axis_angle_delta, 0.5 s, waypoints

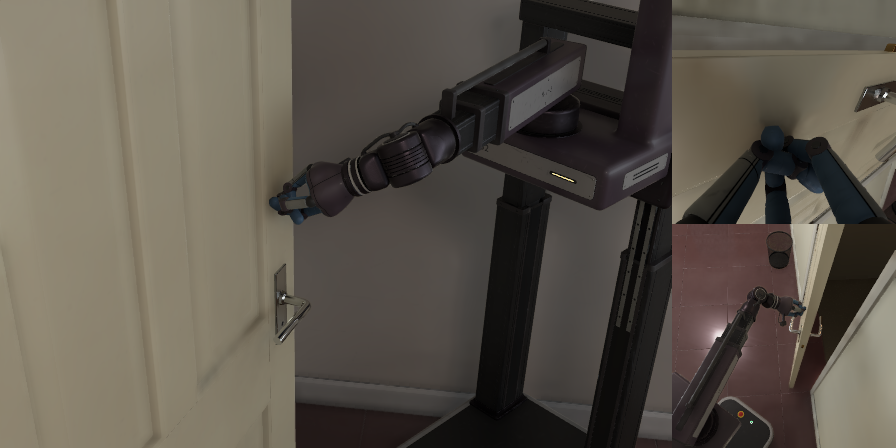R 697 -70 1205, 48 -74 -47, 22 62 -75, 33, tips 0 32 98, -17 -5 124, 15 -19 107. Camera 1500 954 1875, -60 -65 -47, -74 67 1

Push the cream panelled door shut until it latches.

position: 3.6 -6.8 0.0; rotation: -0.13 -0.05 0.99 0.8; gripper: 1.8; thumb: 0.0 -2.4 3.0; index: 2.1 0.5 -9.5; middle: -1.1 1.4 -8.1
